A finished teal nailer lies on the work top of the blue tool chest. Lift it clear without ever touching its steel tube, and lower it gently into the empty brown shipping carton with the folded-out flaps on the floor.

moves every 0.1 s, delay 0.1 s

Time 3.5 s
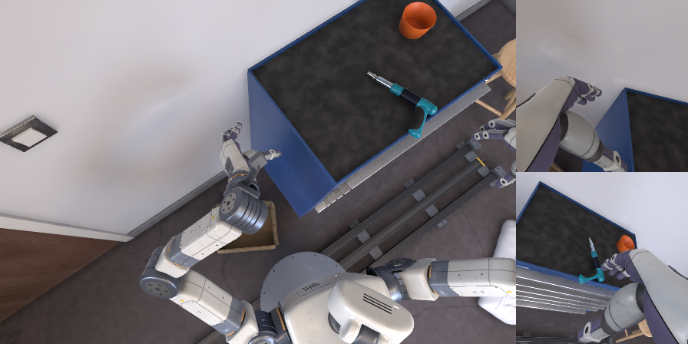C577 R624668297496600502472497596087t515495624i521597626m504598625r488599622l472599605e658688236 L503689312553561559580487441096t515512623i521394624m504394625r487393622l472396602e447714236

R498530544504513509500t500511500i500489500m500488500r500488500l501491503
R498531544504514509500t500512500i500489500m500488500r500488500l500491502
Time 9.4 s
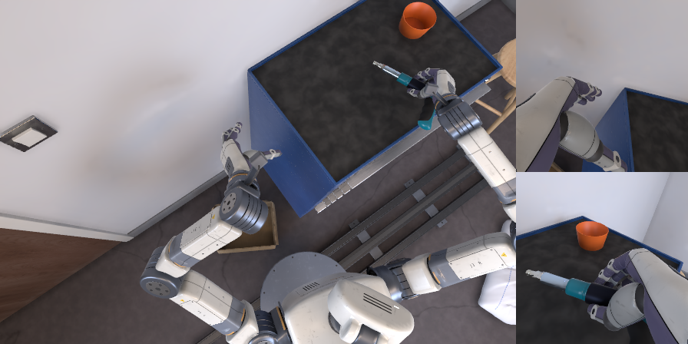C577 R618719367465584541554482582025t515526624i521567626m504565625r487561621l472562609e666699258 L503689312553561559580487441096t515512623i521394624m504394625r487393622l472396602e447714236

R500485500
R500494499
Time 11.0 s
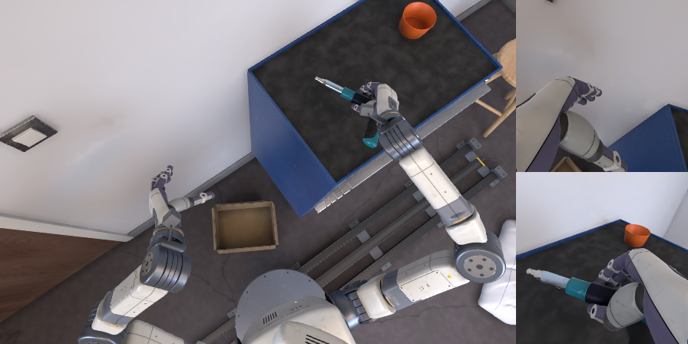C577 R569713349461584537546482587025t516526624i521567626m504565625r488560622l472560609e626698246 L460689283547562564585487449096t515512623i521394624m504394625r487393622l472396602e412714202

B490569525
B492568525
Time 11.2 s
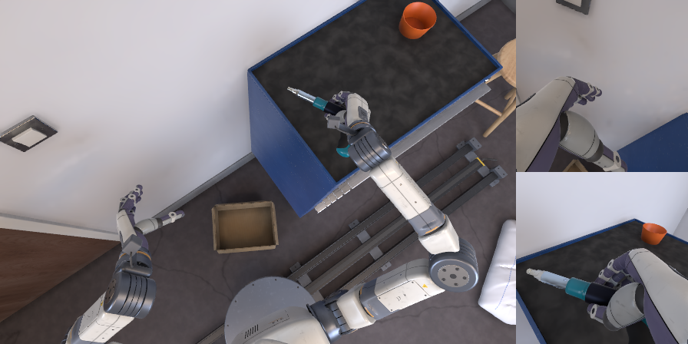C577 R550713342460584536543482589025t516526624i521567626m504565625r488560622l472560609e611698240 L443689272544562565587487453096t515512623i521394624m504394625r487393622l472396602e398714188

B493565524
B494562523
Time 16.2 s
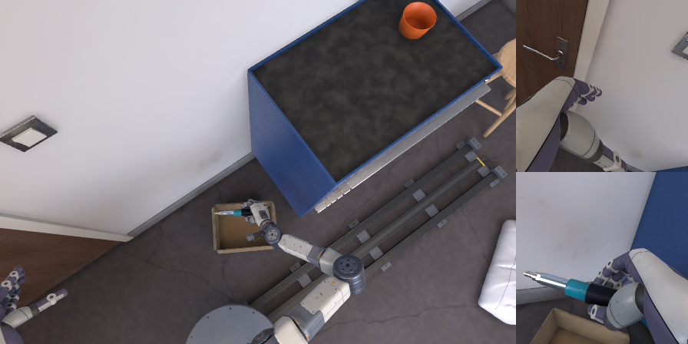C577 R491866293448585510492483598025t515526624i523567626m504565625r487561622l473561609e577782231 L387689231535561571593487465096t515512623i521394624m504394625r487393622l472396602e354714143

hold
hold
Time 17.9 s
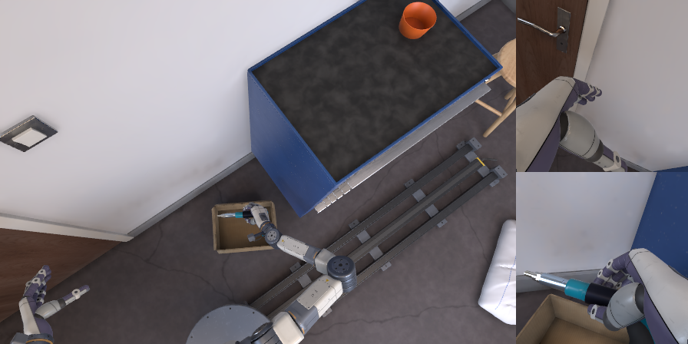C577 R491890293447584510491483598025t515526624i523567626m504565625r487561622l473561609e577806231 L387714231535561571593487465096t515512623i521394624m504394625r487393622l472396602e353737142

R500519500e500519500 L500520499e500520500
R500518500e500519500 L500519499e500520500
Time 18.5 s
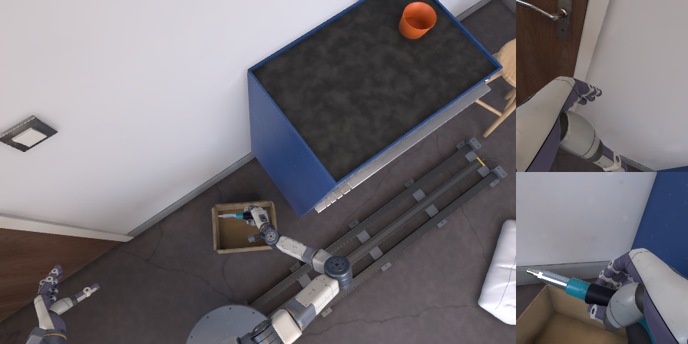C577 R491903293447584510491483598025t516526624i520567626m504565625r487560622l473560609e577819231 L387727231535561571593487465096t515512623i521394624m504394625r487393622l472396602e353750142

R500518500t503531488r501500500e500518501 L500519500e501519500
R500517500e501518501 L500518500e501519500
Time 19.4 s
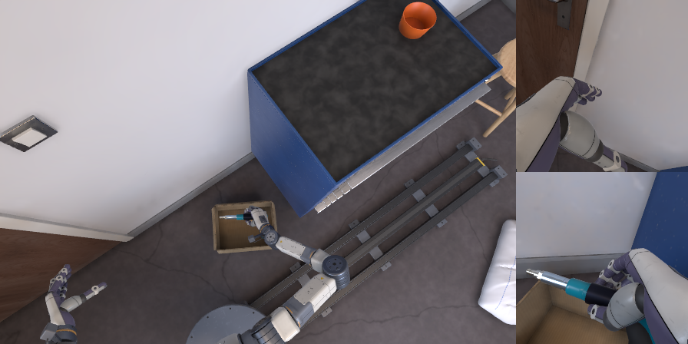C577 R491913293447584510491483598025t515526624i520567626m504565625r488561622l473560609e578830231 L387737231535561571593487465096t515512623i521394624m504394625r487393622l472396602e354762143

R494525499496497495500
R493537499495495493500
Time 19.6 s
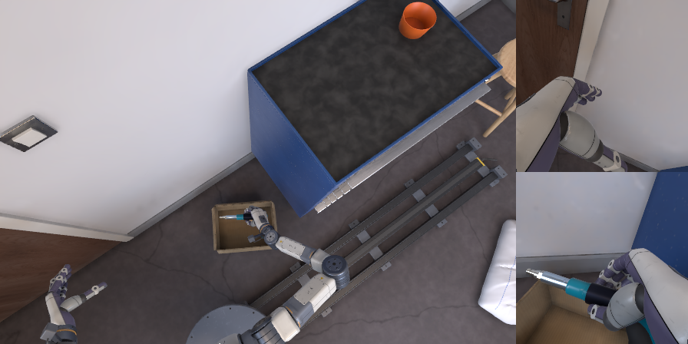C577 R491915293448585509490484598025t515526624i520567626m504565625r488561622l473560609e577831232 L387737231535561571593487465096t515512623i521394624m504394625r487393622l472396602e354762143

R494544500495495492500
R496549500495497493500
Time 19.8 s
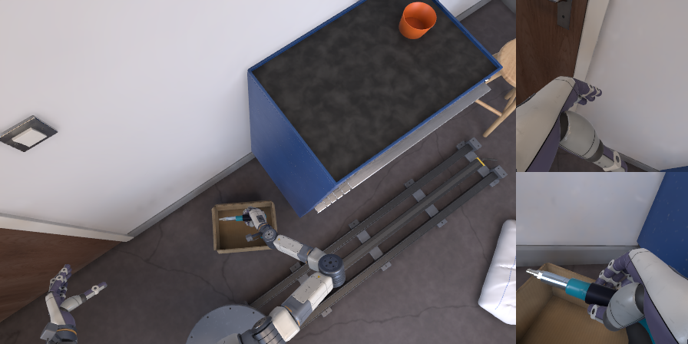C577 R489923293452588504486488598025t515526624i520567626m504565625r488561622l473560609e574836233 L387737231535562571593487465096t515512623i521394624m504394625r487393622l472396602e354762143

R498550500496498493500e476526507
R499550500496499493500
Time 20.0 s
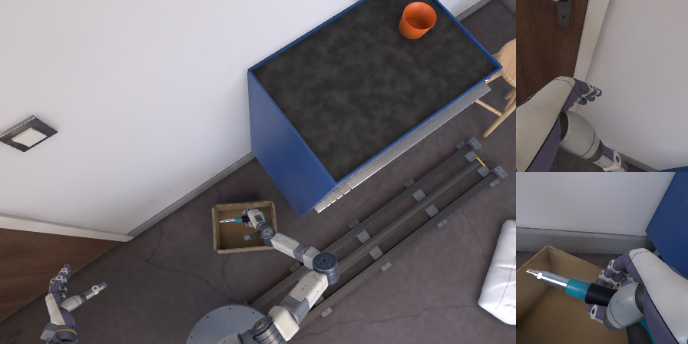C577 R488933292457590499483492598025t515526624i520567626m504565625r488561622l473560609e569842234 L387737231535562571593487465096t515512623i521394624m504394625r487393622l472396602e354762143

R499547501496500493500
R500545500496501494500
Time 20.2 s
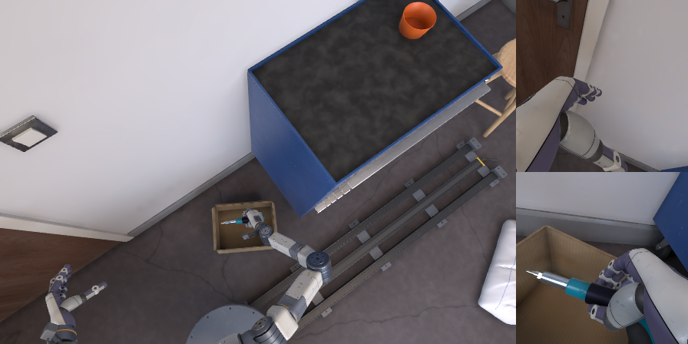C577 R488944292461592496481496598025t515526624i520567626m504565625r488561622l473560609e564847236 L387737231535562571593487465096t515512623i521394624m504394625r487393622l472396602e354762143

R500539500497501495500
R500533500498501496500
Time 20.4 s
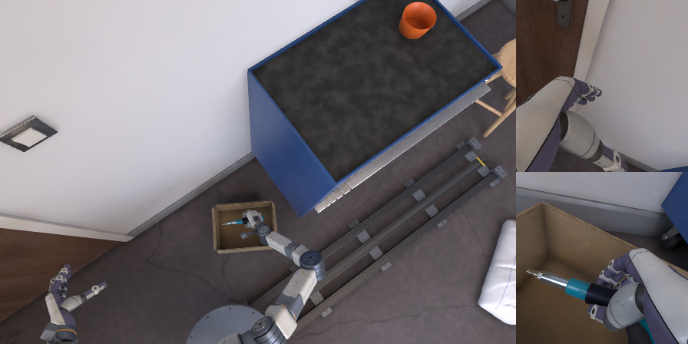C577 R488954292465594494482500598025t515526624i520567626m504565625r488561622l473560609e558853236 L387737231535562571593487465096t515512623i521394624m504394625r487393622l472396602e354762143

R499527501498500496500
R500521501
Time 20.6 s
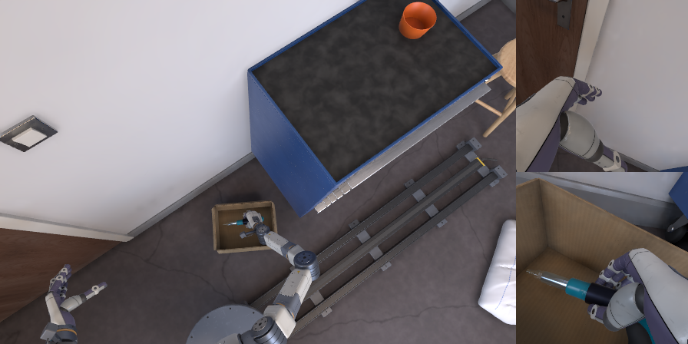C577 R488962292468594492482502598025t515526624i520567626m504565625r488561622l473560609e553857236 L387737231535562571593487465096t515512623i521394624m504394625r487393622l472396602e354762143

R500516501
R503514499
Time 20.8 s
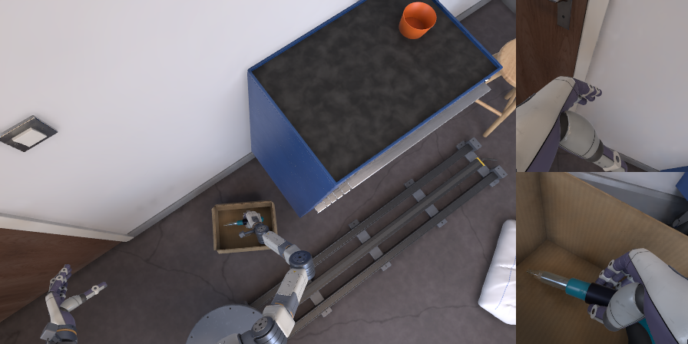C577 R488967293470595491482504598025t515526624i520567626m504565625r488561622l473560609e549860236 L387737231535562571593487465096t515512623i521394624m504394625r487393622l472396602e354762143

R503513499
R503513500
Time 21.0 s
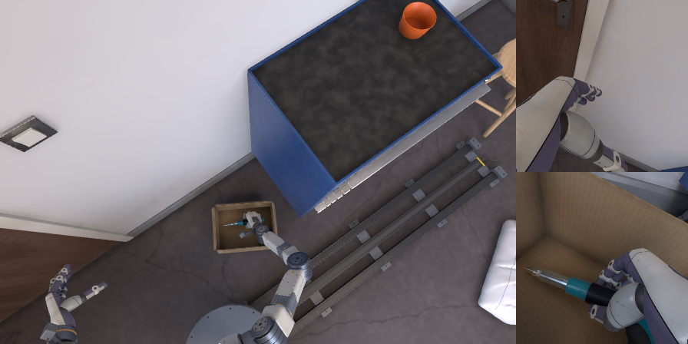C577 R489970292470595491482504598025t515526624i520567626m504565625r488561622l473561609e547863235 L387737231535561571593487465096t515512623i521394624m504394625r487393622l472396602e354762143

R502513501
R502511500
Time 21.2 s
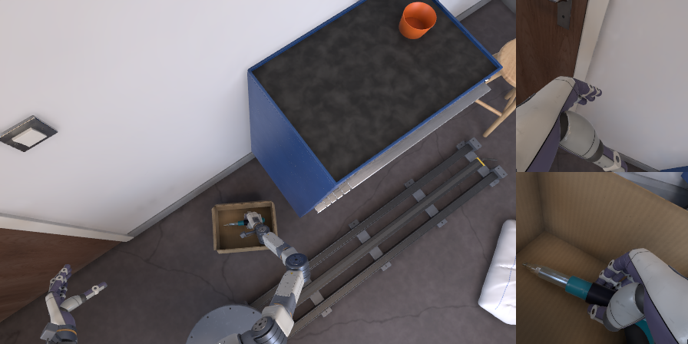C577 R489973292470595491482504598025t515525624i520566625m504565625r488562623l472562610e545865233 L387737231535561571593487465096t515512623i521394624m504394625r487393622l472396602e354762143

R502507500t502532489i500481494m500493497r499498500
R501505499
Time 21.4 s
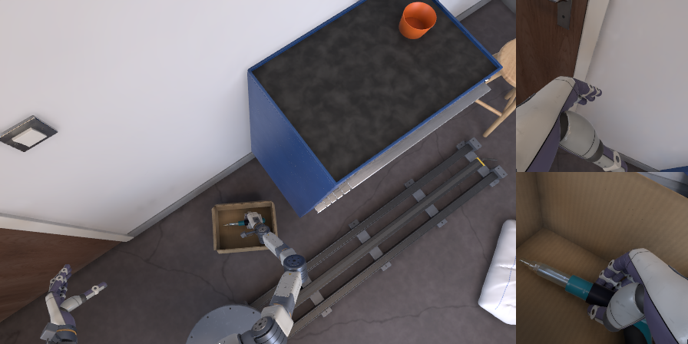C577 R489975293469595491482504598025t515525624i520566625m504564625r488561622l472562610e543867232 L387737231535561571593487465096t515512623i521394624m504394625r487393622l472396602e354762143

hold
R502505498500501498500t503533488m501493497r500501501l502498499
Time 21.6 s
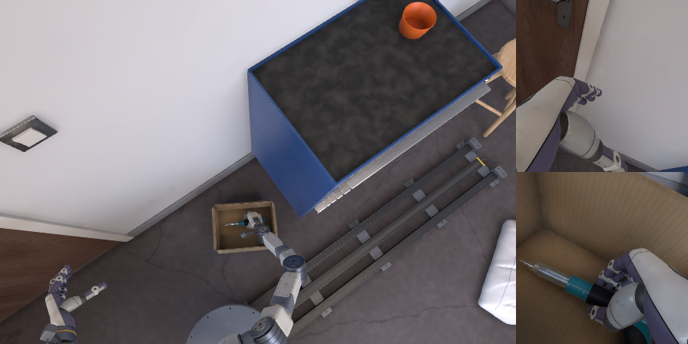C577 R489975293469595491482503598025t515524624i520566625m504564625r487561622l472562610e543867232 L387737231535561571593487465096t515512623i521394624m504394625r487393622l472396602e354762143

hold
hold
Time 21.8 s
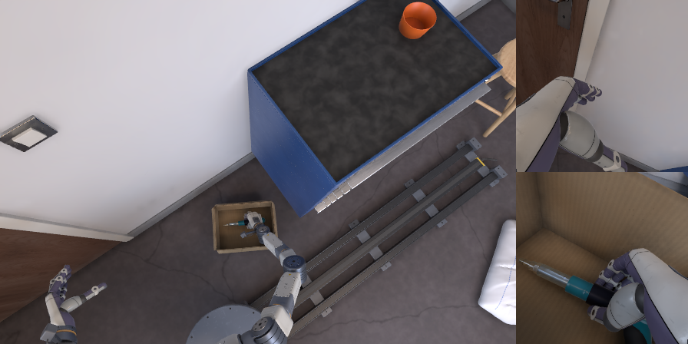C577 R489975293470595492482503598025t515524624i520565625m504564625r487561622l472562610e543867232 L387737231535561571593487465096t515512623i521394624m504394625r487393622l472396602e354762143

R501503499499500500500t502525492i500486496m500495498
R501501499t500509498i500495499m500498499l500499500
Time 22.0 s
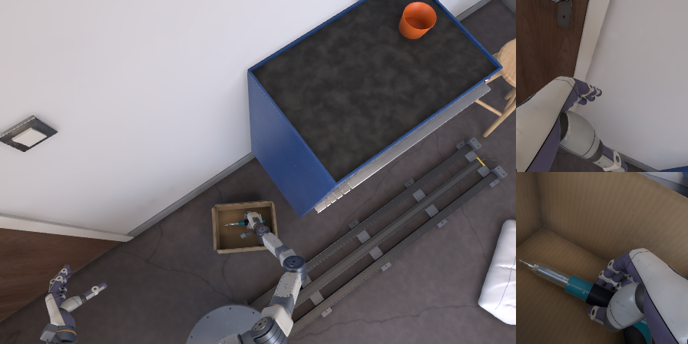C577 R489975293470595492482503598025t515524624i520565625m504564625r488561622l473563609e543867231 L387737231535561571593487465096t515512623i521394624m504394625r487393622l472396602e354762143

R501501499t500499500i500501500m500501500r500501500l500501500
R501501499t500497500i499503500m500503500r500503500l500504500
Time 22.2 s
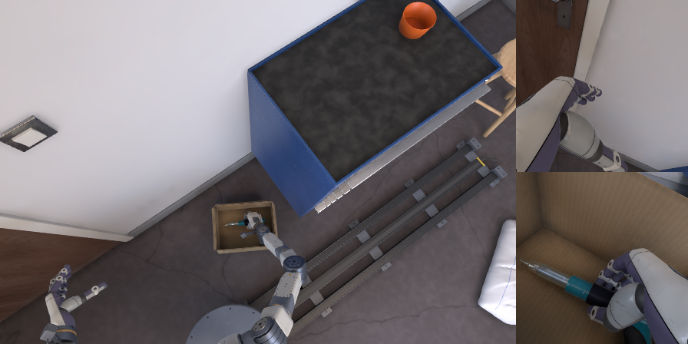C577 R489975293469595492482503598026t515524624i521566625m504564625r488561623l473562609e544867232 L387737231535561571593487465096t515512623i521394624m504394625r487393622l472396602e354762143

Rt500496500i499505500m500505500r500505500l500505500
R501500500t501489499i500515500m500515500r500521499l500516500 L500500500
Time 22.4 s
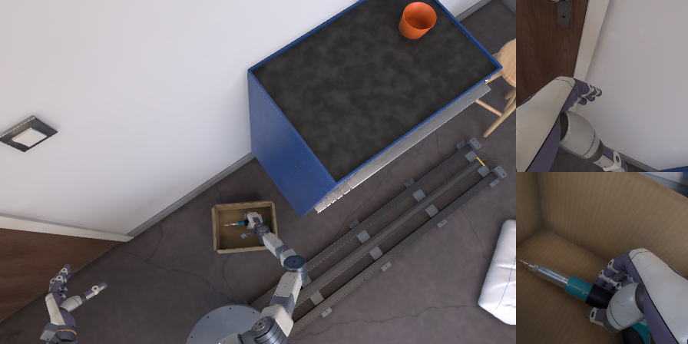C577 R490975293470595491482503598030t514521625i520567625m504565626r488562622l472564609e544867232 L387737231535561571593487465096t515512623i521394624m504394625r487393622l472396602e354762143

R501494500t501491500m500513500r500523499
R500486500t500495500i501508500r500521498l500513499
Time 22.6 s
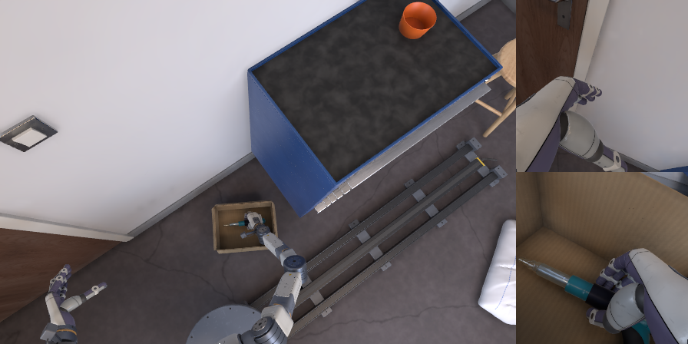C577 R490975292470595491482503598038t515518624i520572625m504570626r488566622l472569610e544867232 L387737231535561571593487465096t515512623i521394624m504394625r487393622l472396602e354762143

R499470501i501501500r500505499e521474515
R500456501t500502500r500497500e528463518
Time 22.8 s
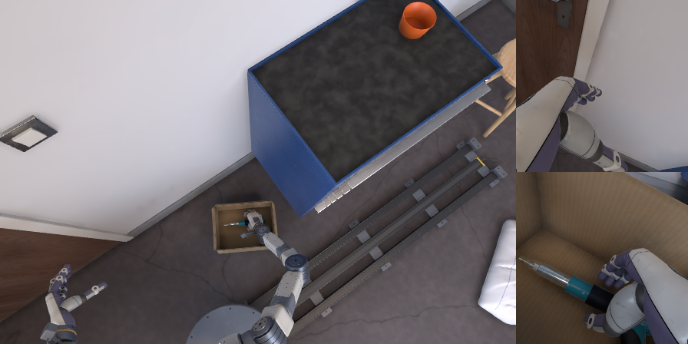C577 R490972292470595491482503598053t515512624i520581625m504579626r488584621l472579609e546865233 L387737231535561571593487465096t515512623i521394624m504394625r487393622l472396602e354762143

R501449499501500502500i500499500r500495501l500501500e532462512
R501449498503500505500e532468503
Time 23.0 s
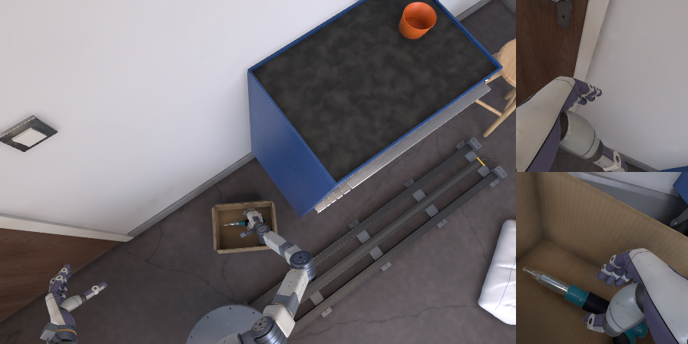C577 R490963293470595492482503598052t515513624i521580625m504580626r488584621l472582609e552857237 L387737231535561571593487465096t515512623i521394624m504394625r487393622l472396602e354762143

R501449499504499507500
R501450499505499509500
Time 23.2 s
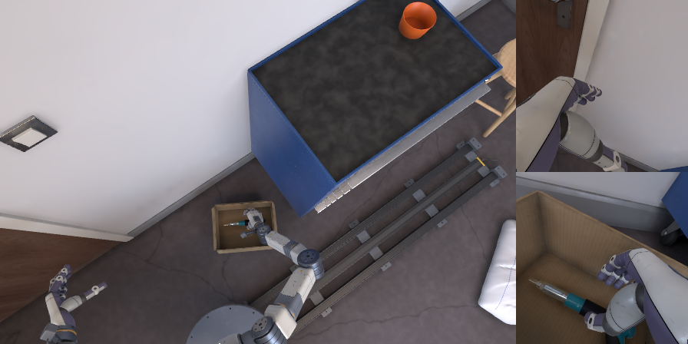C577 R490952292467594494483500598051t515514624i521580625m504580626r488581621l472582609e559850238 L387737231535561571593487465096t515512623i521394624m504394625r487393622l472396602e354762143

R501450500506499510500
R502450500505499509500
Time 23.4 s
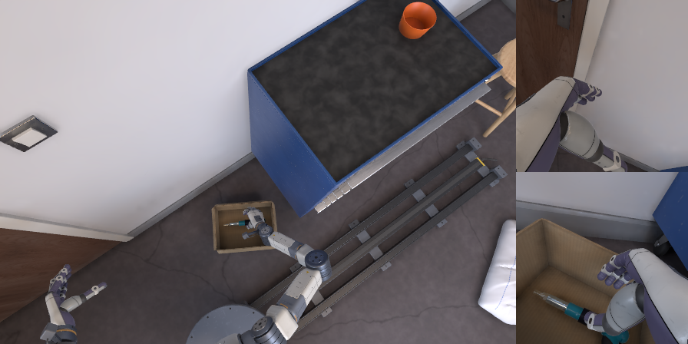C577 R490941292462592497482496598051t515514624i521580625m504580626r488581622l472582609e566845236 L387737231535561571593487465096t515512623i521394624m504394625r487393622l472396602e354762143

R501454500505499508500
R500461499504500508500
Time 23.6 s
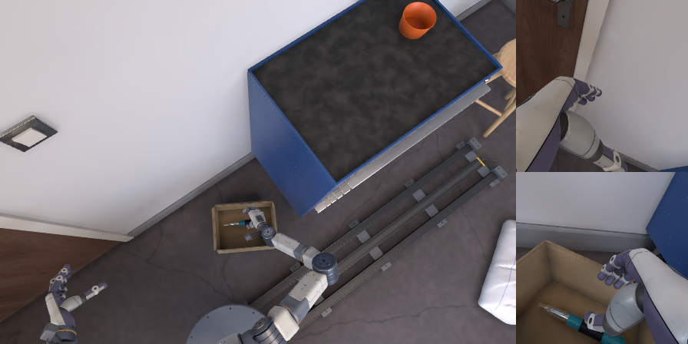C577 R490930292456590501482490598051t515514624i521580625m504580626r488581622l472582609e571840234 L387737231535561571593487465096t515512623i521394624m504394625r487393622l472396602e354762143

R501468499503500507500
R501474500503499505500e509486496
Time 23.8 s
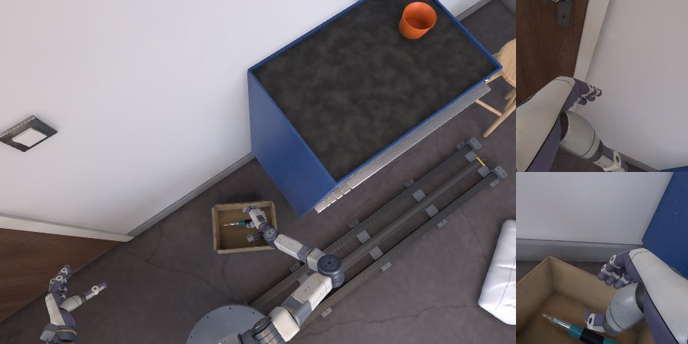C577 R490922292451587504482486597051t515514624i521580625m504580626r488581622l472582609e575836232 L387737231535561571593487465096t515512623i521394624m504394625r487393622l472396602e354762143

R500486500502499503500r500499500e504491499
R500496500
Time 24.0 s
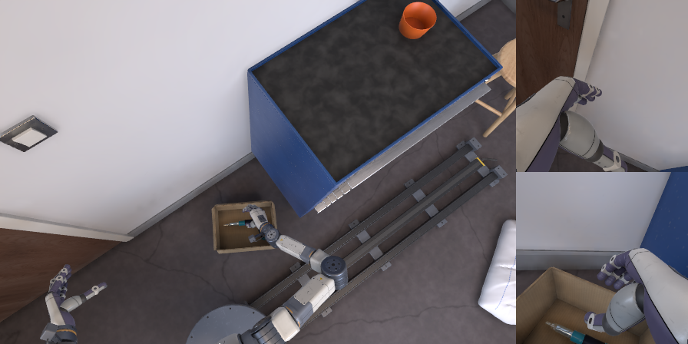C577 R490915292448585505482483597051t515514624i521580625m504580626r488581622l472582609e577832231 L387737231535561571593487465096t515512623i521394624m504394625r487393622l472396602e354762143

hold
hold
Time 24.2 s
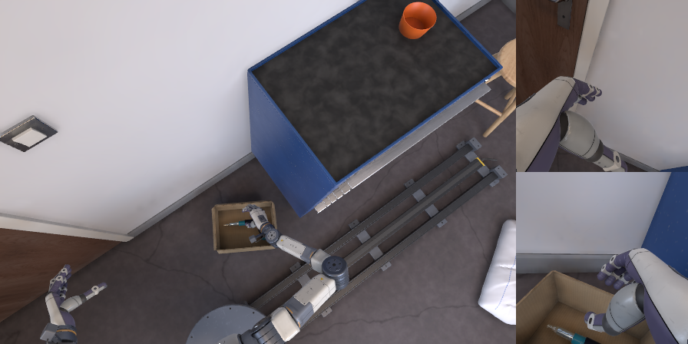C577 R490914292447584505482483597051t515514624i521580625m504580626r488580622l472582609e577831231 L387737231535561571593487465096t515512623i521394624m504394625r487393622l472396602e354762142

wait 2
R500501500
hold
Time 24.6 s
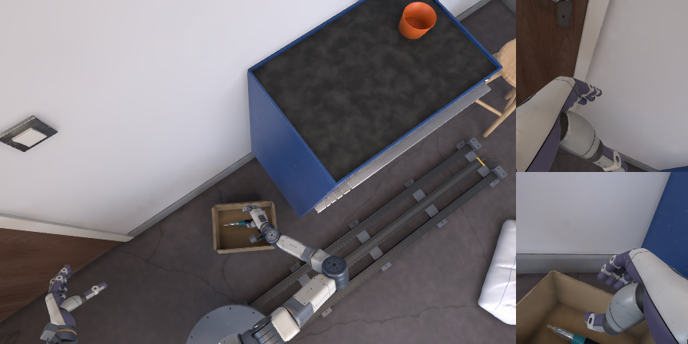C577 R490914292447584505482483597051t515514624i521580625m504580626r488580622l472582609e577831231 L387737231535561571593487465096t515512623i521394624m504394625r487393622l472396602e354762142

hold
hold
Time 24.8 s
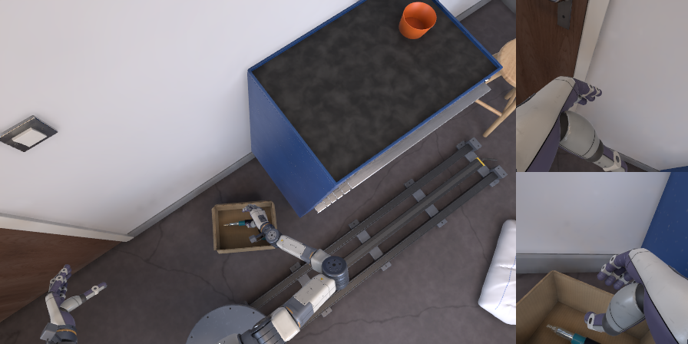C577 R490915292447584505482483597051t515514624i521580625m504580626r488580622l472582609e577832231 L387737231535561571593487465096t515512623i521394624m504394625r487393622l472396602e354762142

hold
hold
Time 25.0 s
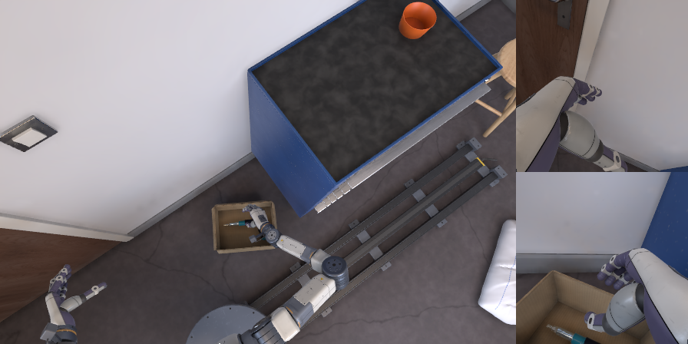C577 R490915292447584505482483597051t515514624i521580625m504580626r488580622l472582609e577832231 L387737231535561571593487465096t515512623i521394624m504394625r487393622l472396602e354762142

hold
hold
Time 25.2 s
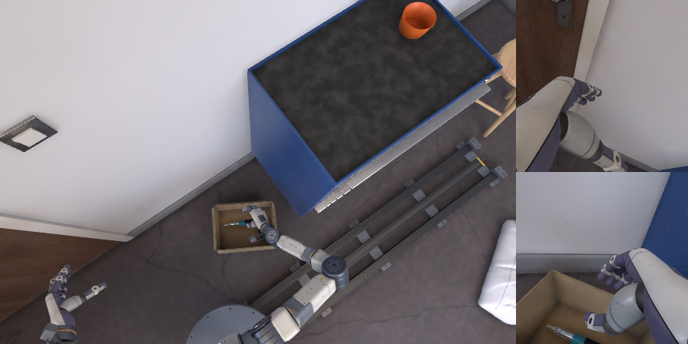C577 R490915292447584505482483597051t515514624i521580625m504580626r488580622l472582609e577832231 L387737231535561571593487465096t515512623i521394624m504394625r487393622l472396602e354762142

hold
hold
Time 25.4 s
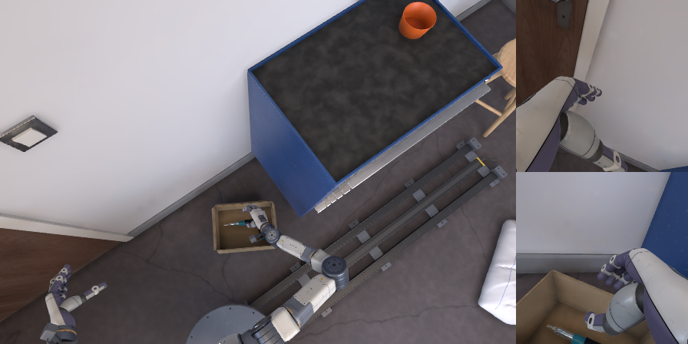C577 R490915292447584505482483597051t515514624i521580625m504580626r488580622l472582609e577832231 L387737231535561571593487465096t515512623i521394624m504394625r487393622l472396602e354762142

hold
hold
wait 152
done
